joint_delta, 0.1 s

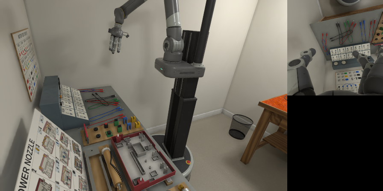R joints 76 10 39 117 -8 54 -145, 464 -264 404, 24 5 -97, 1 100 6, 118, tips 0 -75 176, 30 124 157, 0 67 178, -30 124 157. Torso joints 919. Base. Camera 566 1036 609, -26 -87 -43, -96 26 6

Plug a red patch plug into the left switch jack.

R508529519557616358488483t500507500i500500500m500488500r500500500 B500500500
